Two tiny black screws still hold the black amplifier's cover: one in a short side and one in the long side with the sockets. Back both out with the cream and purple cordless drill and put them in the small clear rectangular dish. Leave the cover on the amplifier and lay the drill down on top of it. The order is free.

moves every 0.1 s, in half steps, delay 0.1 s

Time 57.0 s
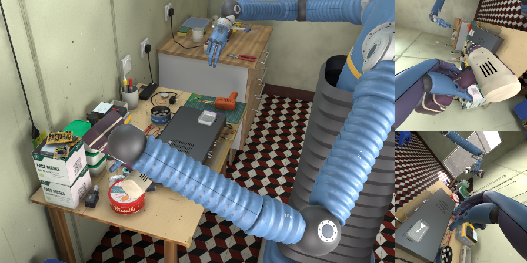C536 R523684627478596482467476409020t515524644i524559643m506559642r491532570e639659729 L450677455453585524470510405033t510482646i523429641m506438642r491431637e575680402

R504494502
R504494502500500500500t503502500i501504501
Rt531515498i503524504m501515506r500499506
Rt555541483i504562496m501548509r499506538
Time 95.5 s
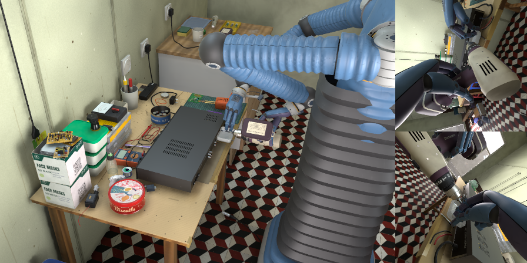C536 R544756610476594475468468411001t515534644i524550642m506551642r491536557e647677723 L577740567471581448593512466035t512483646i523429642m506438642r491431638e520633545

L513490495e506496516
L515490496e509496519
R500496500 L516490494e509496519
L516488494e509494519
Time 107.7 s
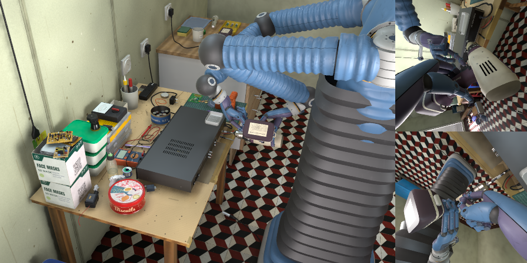C536 R563722579593504464502598518000t535590607i529618642m505531567r492529561e586665690 L578740566473582449594511468035t511483646i523429642m506438642r491431638e520634545

L497490501
R504496495 L497490501
hold
hold
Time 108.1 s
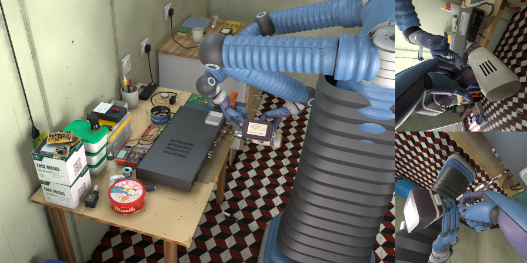C536 R563722579593504464502598518000t535590607i529618642m505531567r492529561e586665690 L577740566473582449594511468035t511483646i523429642m506438642r491431638e520633544

hold
L502490501
hold
L502490501
L500490500
L499490502
R503498497 L499490502
L499490502
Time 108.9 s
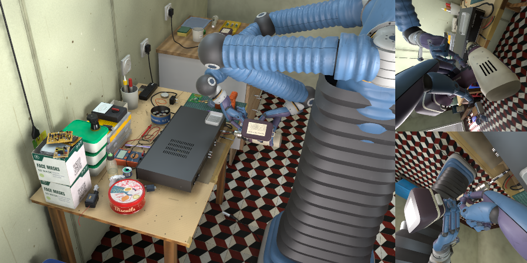C536 R563722579593504464502598518000t535590607i529618642m505531567r492529561e586665690 L577740567473582449594511468035t511483646i523429642m506438642r491431638e520633544

L497490501
hold
R503496497
L500492500503498503500
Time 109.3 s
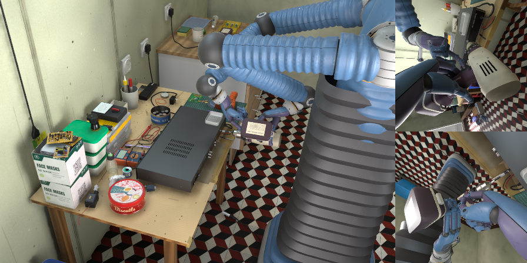C536 R564722579593504464502598518000t535590607i529618642m505531567r492529561e586665690 L576740567473582449594511468035t511483646i523429642m506438642r491431638e520632544

hold
hold
hold
R503496497 L499490502
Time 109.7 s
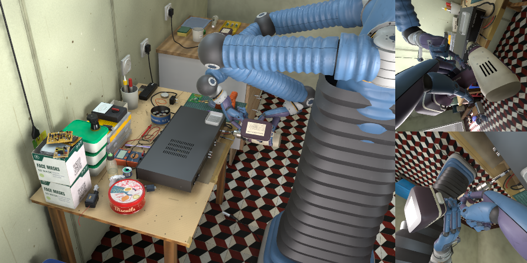C536 R564722579593504464502598518000t535590607i529618642m505531567r492529561e586665690 L576740567473581449594512469035t511484646i523430642m506438642r491431638e520633544

R509496495 L497490501505498504500
R511496494 Lt503473499r499505499
R511498496 L497492501
R509496495 L497492503503498503500
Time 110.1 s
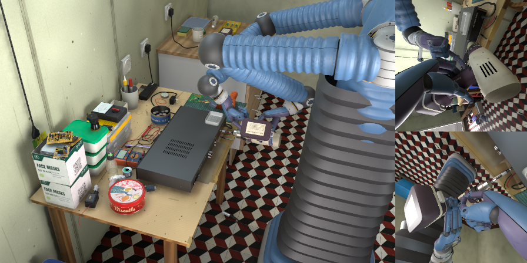C536 R565722578593504464502598518000t535590607i529618642m505531567r492529561e586665691 L576740567473582449594512469035t510484646i523430642m506438642r491431638e520633544

R509496495
Li499515495
R506498496 L497490501505498504500
hold
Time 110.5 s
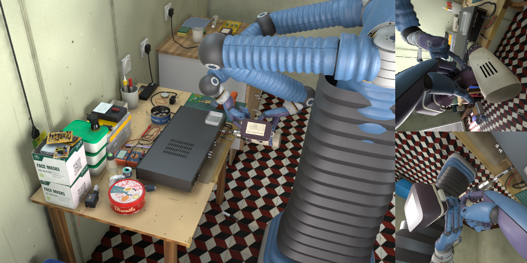C536 R566722578593505464502598518000t535590607i530619642m505531567r492529561e587665691 L575740567473581449594513470035t510485646i523431641m506439642r491432638e520633544

Ri500498500 L497492503503498503500
hold
Lt505471499m500507497
hold
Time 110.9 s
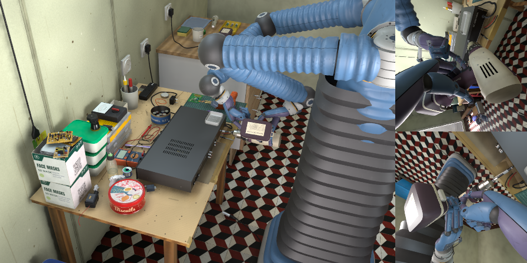C536 R566722578593505464502598518000t535590607i530619641m505531567r492529561e587665691 L575740567472581449594513470035t510485646i523431641m506439642r491432638e520633544

L496492500
Ri499497501 L496492498
L496492498
Ri499497502 Le500494500
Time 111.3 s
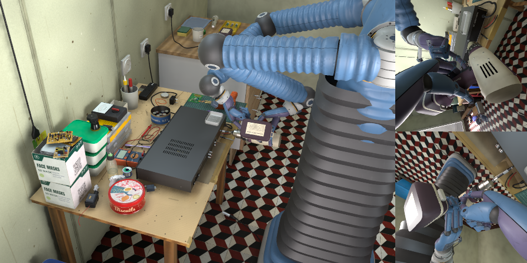C536 R566722578593505464502598518000t535590607i530619641m505531567r492529561e587665691 L575740567472581449594513470035t511485646i523431641m506439642r491432638e520633543

Ri499496502
Ri499497502
hold
Ri498497501
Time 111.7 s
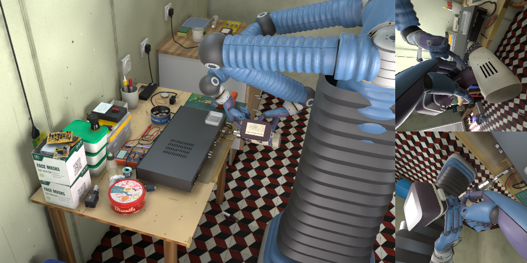C536 R566722578593505464501598518000t535590607i530619642m505531567r492529561e587665691 L575740567472581449594513469035t511485646i523431641m506439642r491432638e520633544

hold
hold
R507496494 L496490500
R509496495
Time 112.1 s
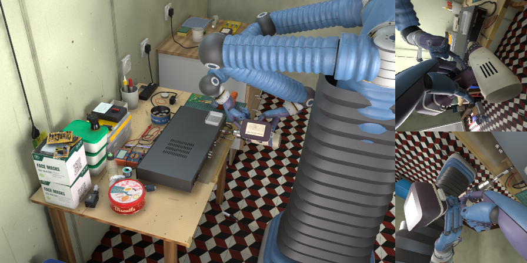C536 R566722578593505464501598518000t535590607i530619642m505531567r492529561e587665691 L575740567472581449594513469035t511485646i523431641m506439642r491432638e520633544

R511496494 L495492502505496504500
R511496494i498496501
R511496494 Lt506471499r498505499
R508498497 Lt505470499i498514496r498505498
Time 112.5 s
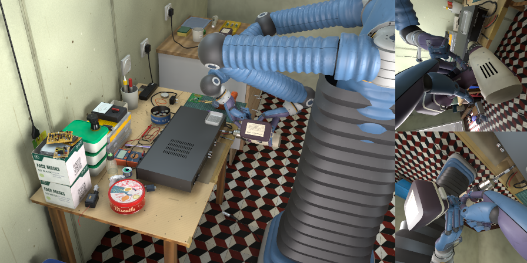C536 R567722578593506464501598518000t535590607i530619641m505531567r492529561e587665691 L575740566472582449594513470035t511485646i523431641m506439642r492432638e520633544

R501498498i498495502 L495492502503498503500
R498498499
Ri498495503
hold
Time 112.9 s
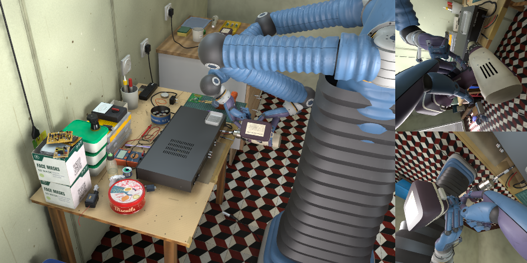C536 R567722578593506464501598518000t535590607i530619641m505531567r492529561e587665691 L575740566472581449594513470035t510485646i522431642m506439642r491433637e520632544

R503498497
Ri498497501
hold
R506496496 L497490501
R509496495i497497501
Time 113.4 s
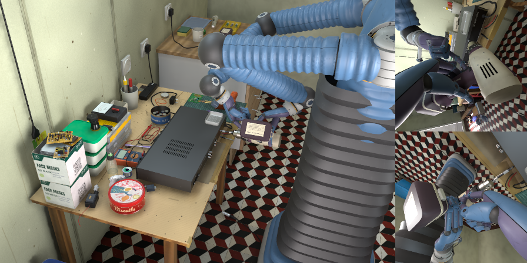C536 R567722578593506464501598518000t535590607i530618642m505531567r492529561e587665691 L575740566472581449594513469035t510485646i522431642m506439642r491433637e520632544

R511496496 L497492501
R511496494
R511496494i498496501
hold
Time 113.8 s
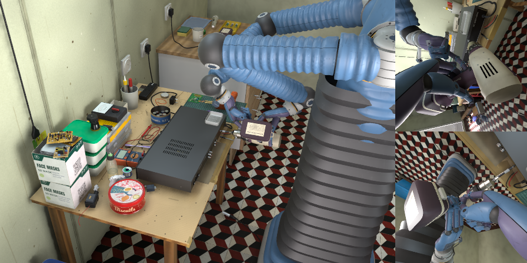C536 R567722578593506464501598518000t535590607i529619642m505531567r492529561e587665691 L575740566472581449594513469034t511485646i522432642m506439642r491432637e520633544

R505498498i498495501
R498498499 L497492501
hold
Ri497495502
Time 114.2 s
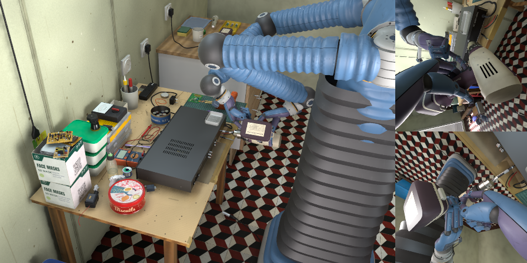C536 R567722578593506464501598518000t535590607i530618641m505531567r492529561e587665691 L575740566472581449594513470034t511485646i522431642m506439642r491432637e520633544

R503496497i498494502
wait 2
R509496495i498494502 L497490501503498503500
R512496492i498494503
R512496492
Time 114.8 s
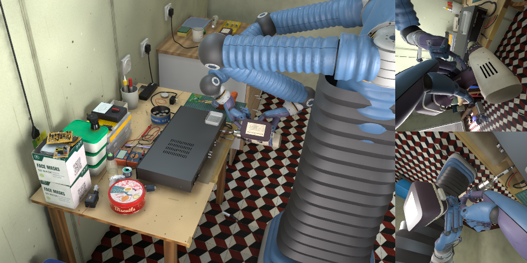C536 R567722578593506464501598518000t535590607i529618641m505531567r492529561e587665691 L575740566472581449594513469034t511485646i522432642m506439642r491432637e520633544

Ri498495502
R506496496 L498490499
R503496497i499496502
R501496498
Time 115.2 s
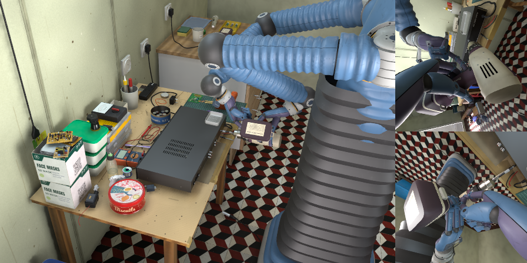C536 R568722578593506464501598519000t535590607i529618642m505531567r492529561e587665691 L575740566472581449594513469034t511485646i522431642m506439642r491432637e520633544

R501498498
R501498498i499497501
Ri499495501
Ri499496501
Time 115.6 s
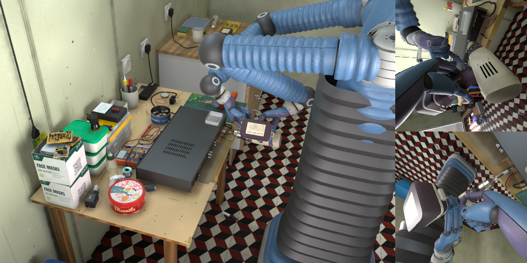C536 R567722578593506464501598518000t535590607i529617643m505531567r492529561e587665691 L575740566472581449594513469034t511485646i522432642m506439642r491432637e520633544

Ri499498500
L499492502
hold
R502496496
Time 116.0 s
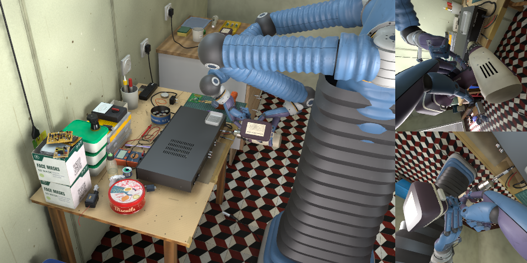C536 R567722578593506464501598518000t535590607i529617642m505531567r492529561e587665691 L575740566472581449594513469034t511485646i522431642m506439642r491432637e520633544

R501496498
R499498497 L498490499
R498498499 L500490500503498503500
R498496499i500498501
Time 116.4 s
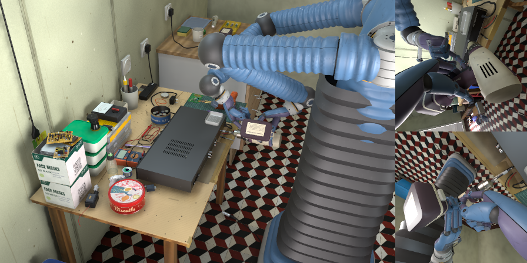C536 R566722578593505464502598518000t535590607i529618642m505531567r492529561e587665691 L576740566472581449594513469034t511484646i522431642m506439642r491432637e520633544

R498496499
R496496498 Lt503471498
R496498498i501500500 L501492498
R494498499i501502499
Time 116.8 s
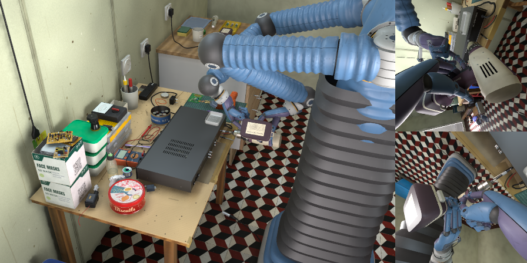C536 R565722579593505464502598518000t535590607i529616643m505531567r492529561e587665691 L576740566472581449594512469034t511484646i522431642m506439642r491432637e520633544

R490496502 L500490500504498502500
R485490504 L500490500
R480484506e487486494
R474476508
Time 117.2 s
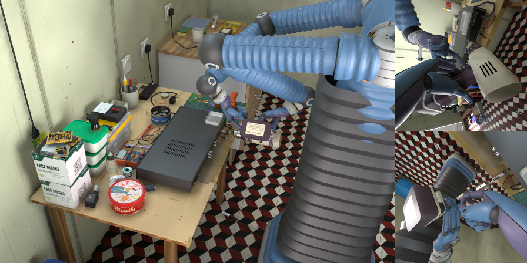C536 R563722579593504464502598518000t535590607i530618642m505531567r492529561e586665690 L576740566473582449594512469035t510485646i522431642m506438642r491431637e519632543

R473468510
R475460511
R480458510
R485464509
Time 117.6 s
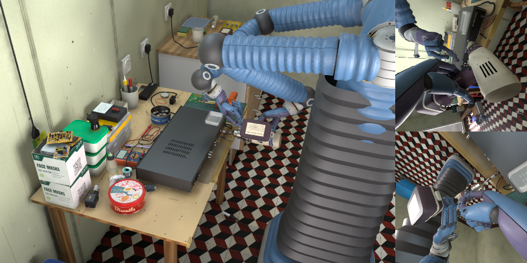C536 R558716582593504464502598518000t535590607i530618642m505531567r492529561e584661690 L576740566473582449594512469035t510485646i522431642m506438642r491431637e519633543

R490474507
hold
hold
hold
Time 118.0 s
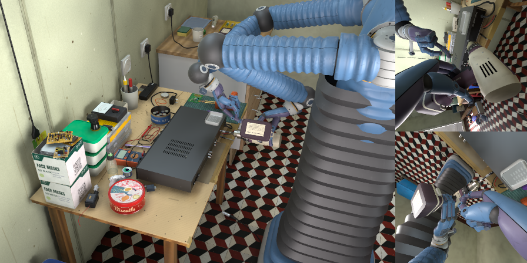C536 R555711584593505464502598518000t535590607i530618642m505531567r492529561e584658691 L576740566473582449594512469035t510485646i522431642m506438642r491431637e519633543

hold
hold
Rt500498502i499500500m500500501
Rt499479521i498498501m500497512r500500501
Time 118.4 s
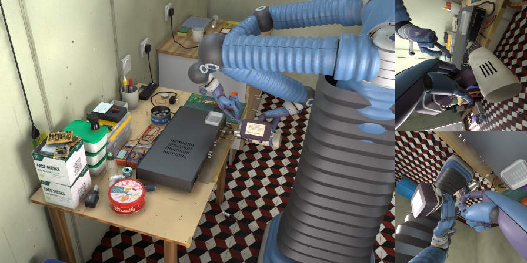C536 R555711584593504464502598518000t535590607i530618642m505531567r492529561e584658691 L576740566473582449594511469035t510485646i522430642m506438642r491431637e519633543

Rt494448536i496496501m500513549r500501503
Rt486408531i495494501m500547568r500501506
Rt482410510i496495499m502573554
Rt487444496i498498499r500502505
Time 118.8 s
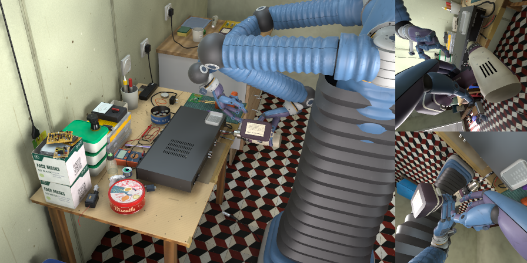C536 R555711584593504464502598518028t529535645i526613643m505544620r492529564e584658691 L576740566473582449594511469035t510485646i522430642m506438642r491431637e519633543

Rt493473492m500531503r500502504
Rm500516499
Rt499495498m500510500
R501496498t500513502i500496500m500494500
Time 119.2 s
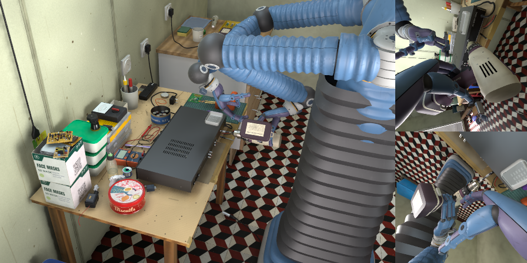C536 R555711584593504464502598518116t515475639i524611642m506606642r492531570e584658691 L576740566473582449594511469035t510485646i522430642m506438642r491431637e519633543

R498496504497496505500t500521503i500493500m500488500
R498496510495492511500t500522503i500491500m500489500
R495496515493490515500t500516502i500490500m500492500
R493498519492486518500t500511502i500490500m500491500
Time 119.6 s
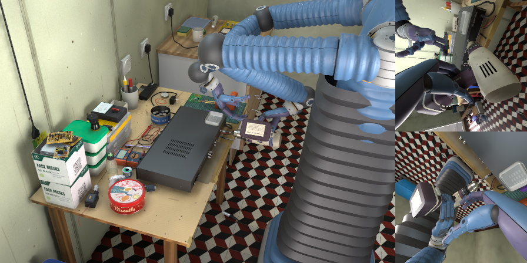C536 R555711585594507466498599516093t515493642i524604642m506598642r492532570e584657692 L576740566473582449594511469035t510485646i522430642m506438642r491431637e519633543

R494498523489484524500t500503497i500490500m500490500
R494496528488482525500t500497497i500490500m500490500
R492496532487480527500i500489500m500490500
R491498533488478530500i500489500m500489500
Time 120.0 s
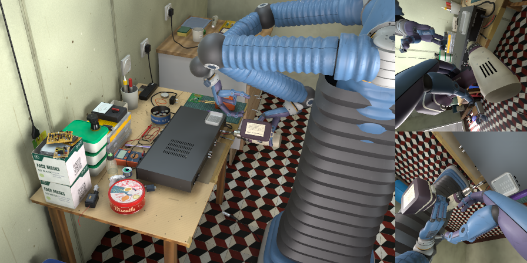C536 R553712591595520476482598508073t515500646i524590642m506586642r492532570e586655695 L576740566473582449594511469035t510485646i522430642m506438642r491431637e519633543

R492498532488478532500t500504499i500489500m500489500
R491496533486478531500t500505501i500490500m500489500e521482530
R493496534487478529500t500508501i500490500m500490500
R493496534487478529500t500510501i500490500m500490500 Lt504471499m499508496r499505499
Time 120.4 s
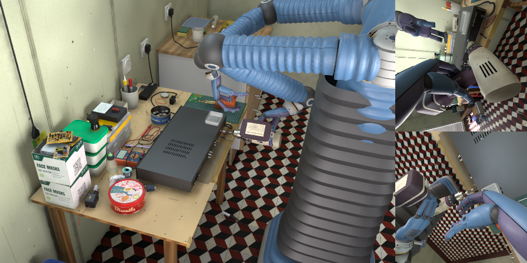C536 R551713599592538488461592495057t515502643i524576642m506572642r492532570e590652701 L576740566473582449594511469035t510485646i522430642m506438642r491431637e519633543

R494498532487480529500t500511501i500489500m500495500
R496498533486480531500t500511501i500490500m500495500
R495498535486478531500t500511500i500496500m500496500
R495498535487478529500t500502500m500499500
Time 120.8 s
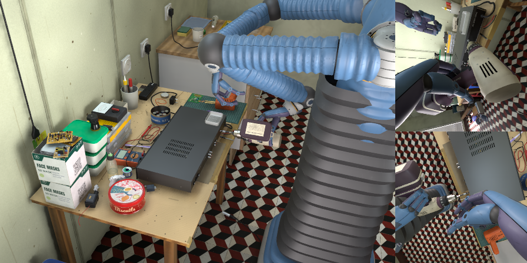C536 R549714607582557497444580479033t515515645i524562642m506563642r492532570e597650708 L576740566473582449594512469035t511484646i522430642m506438642r491431638e519632543

R494498532487478529500t500503500i500497499m500496499r500500499
R494500528487480529500i500498500m500499500r499500500
R493504521487480529500t500505500
R492506516487478529500t500502500m500499500
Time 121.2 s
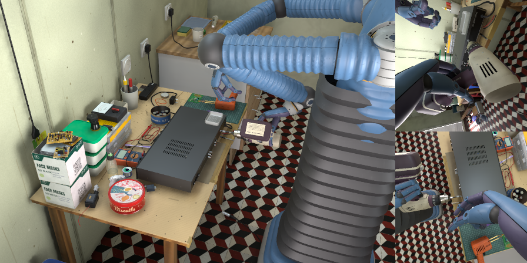C536 R547715614569573502433564462023t515520645i524559642m506558642r491532570e606649715 L576740566473582449594512469035t511484646i522430642m506438642r491431638e519632543

R492508512486478531500t499500500m500501500r501500500
R492508512486480531500t499500500m500500499e540506523
R492508512487480529500t500505500i500498499m500498499r500500499
R491508514487478529500t501509500i499496499m500496499r500500496
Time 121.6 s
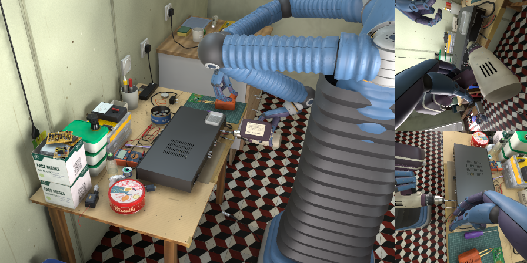C536 R544718618551586504429544446022t514522645i524559642m506559642r492532570e614651720 L576740566473582449594512469035t511484646i522430642m506438642r491431638e519632543

R491510514487478529500t500499500i500500501m500501501r500500501
R491510514486480531500t500497500i500502501r500500502
R491510514486480531500
R493512515487478529500
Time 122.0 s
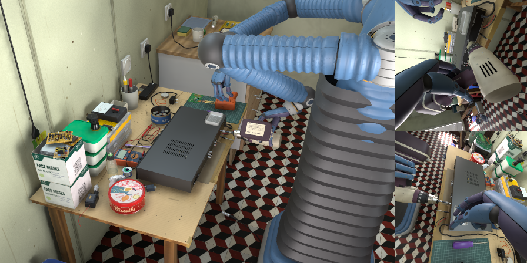C536 R540721621531595501431523432018t515525645i523558642m506558642r491532570e624653725 L576740566473582449594512469035t511484646i522430642m506438642r491431638e519632543

R493512515487478529500
R491512514486478531500
R491512515486480531500
R492512516487480529500
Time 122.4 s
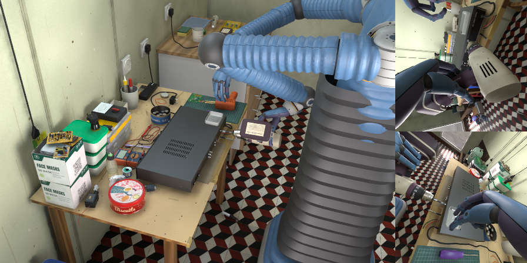C536 R537724624510599495440502420020t515524645i523559642m506559642r491532571e633656728 L576740566473582449594512469035t511484646i522430642m506438642r491431638e519632543

R492512516487478529500
R491516514487478529500
R490524511487480527500
R490534507489484524500
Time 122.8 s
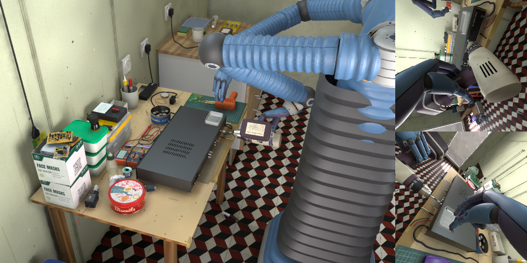C536 R534728627490598486455483413020t515524645i523559642m506559642r491532571e642659730 L576740566473582449594512469035t511484646i522430642m506438642r491431638e519632543

R491544500492488516500e511534490
R494548495495492511500e503532488
R495540491497496507500
R499528493497498505500
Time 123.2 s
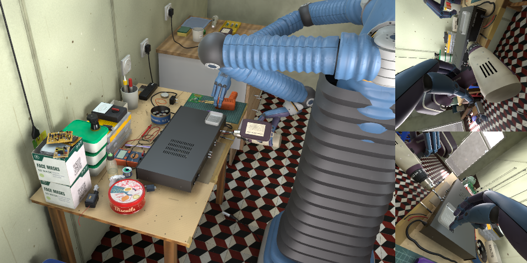C536 R532737628479595478466472410020t515524645i523559642m506559642r491532571e645665728 L576740566473582449594512469035t511484646i522430642m506438642r491431638e519632543

R500512496
hold
hold
R501508498
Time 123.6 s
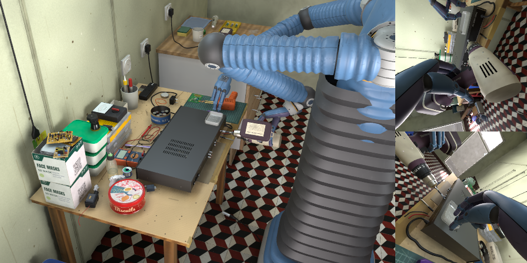C536 R531741627477595477467470410020t515524645i523559642m506559642r491532571e646668727 L576740566473582449594512469035t511484646i522430642m506438642r491431638e519632543

R501520498t500501500i500498500m500498500
R502526496t500504500i500495500m500495500
R502522496i500495500m500495500
Rt500504500i500495500m500495500 Lt503471499i499516495m500508496r498506498
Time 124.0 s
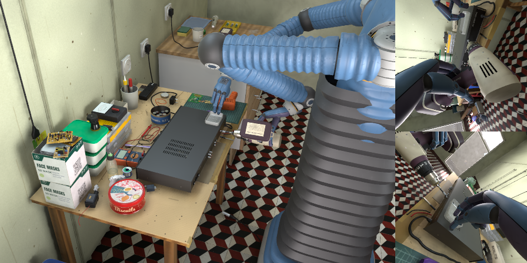C536 R531745627477595477467470410016t515525645i523557642m506557642r491532571e646670726 L576740566473582449594512469035t511484646i522430642m506438642r491431638e519632543

Rt500503499i500495500m500495500
R503500497t500503500i500495500m500495500
Rt500504500i500495500m500495500
Rt500505500i500495500m500495500
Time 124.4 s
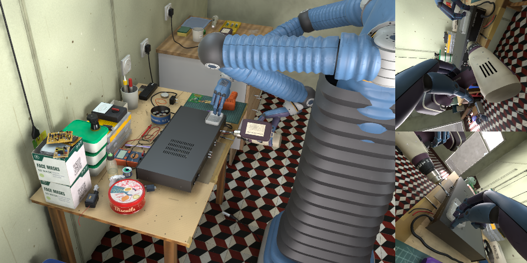C536 R531746627477595477467470410005t515530644i523550642m506550642r491532571e646671726 L576740566473582449594511469033t511483646i522430642m506438642r491431637e519632543

Rt501500500i500499500m500499500
Rt501504500i499499499m500498498r500500499
Rt501508500i499497498m500497497r500500496
hold
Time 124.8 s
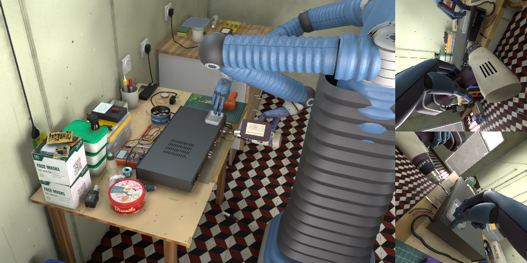C536 R531746627477595477467470410002t514531644i523548642m506548642r491532570e646671726 L576740566473582449594512469033t510483646i522430642m506438642r491431637e519632543

Rm500496498r500500496
Ri499496498r500501496
R500496496
R502486496r500501497
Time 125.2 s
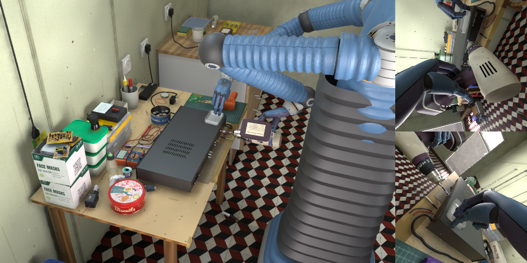C536 R531746627477595477467470410001t514531644i524547642m507548642r491532564e646671726 L576740566473582449594512469033t510483646i522430642m506438642r491431637e519632543

R506476496r500501497
R515468496502500501500
R528470493r500501497e511478514
R546478491503500499500
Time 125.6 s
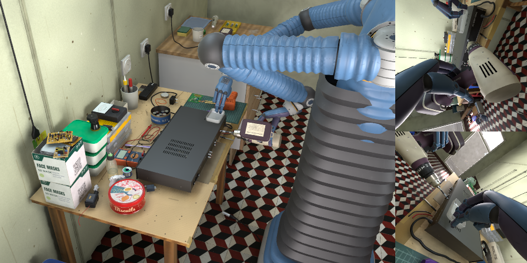C536 R533742627477595478467471410001t515532644i524547642m507548642r491534561e647669727 L576740566473582449594511469033t510483646i523430642m506438642r491431637e519632543

R559488488r500501498
R566494486503498499500 Lt502473498m500509496
R564494486503498499500r500502499
R556494488503500499500
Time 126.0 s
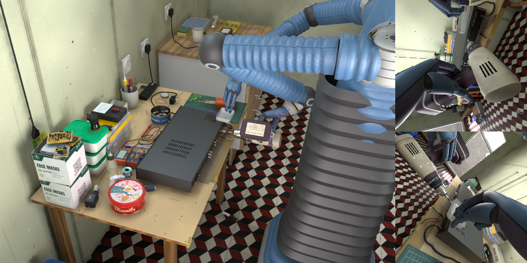C536 R545741625478595479468473409001t515532644i524547642m507548642r491535558e653665730 L576740566473582449594512469034t510484646i523430642m506438642r491431637e519633543

R544498490503500499500
R526512492503500497500
R508528493506500496500
R496538494508500497500e480514491
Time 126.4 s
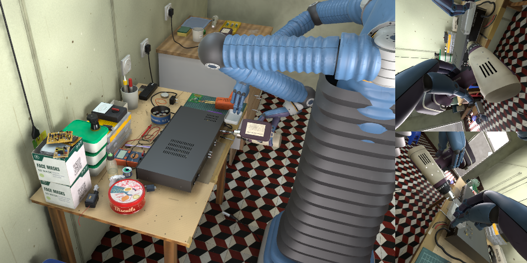C536 R552742623479596481467475409001t515532644i524547642m507548642r491536558e657664732 L576740566473582449594512469035t510484646i523430642m506438642r491431637e519632543

R495542496508500497500e480514491
R495542496507500499500e481516489
R497538492507500499500
R493528481503500499500
